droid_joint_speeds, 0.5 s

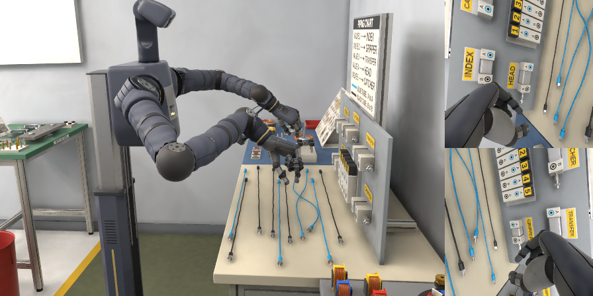R joints 52 55 -60 127 26 -85 22, 523 -257 184, 25 -50 -83, 89 47 -1, 8, tips 15 30 125, 15 63 125, 6 43 74, -10 40 66, -22 39 60. L joints 79 66 -89 121 36 -65 25, 550 309 189, 27 49 -83, -86 51 1, 8, tips 15 -30 124, 15 -63 125, 6 -44 74, -10 -40 66, -22 -39 60. Torso joints 771. Base. Camera 472 -1475 604, -12 96 -26, 99 11 -3

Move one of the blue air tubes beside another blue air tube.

[-0.17, -0.46, -0.31, -0.50, -0.80, -0.38, 0.40, 0.92, 0.000, 0.000, 0.000, 0.000, 0.000, 0.000, 0.000, 0.000, 0.000, 0.000, 0.000, 0.000, 0.000, 0.000, 0.000, -0.29, -0.42, -0.21, -0.57, -0.70, -0.28, 0.58, 0.92, 0.000, 0.000, 0.000, 0.000, 0.000, 0.000, 0.000, 0.000, 0.000, 0.000, 0.000, 0.000, 0.000, 0.000, 0.000, -0.001, 0.000, 0.000, 0.000]
